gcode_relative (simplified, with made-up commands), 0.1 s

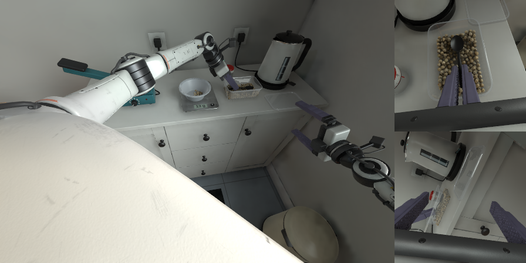R 678 -54 43, 69 67 -26, 0 -36 -93, 128. L 731 247 43, 44 -45 -78, -71 -70 0, 8. Camera 131 44 458, 50 36 -79, 58 -81 0

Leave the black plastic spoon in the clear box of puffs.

T2 G91 G1 X0.0 Y0.0 Z0.0 A0.0 B0.0 C0.0 S26.5
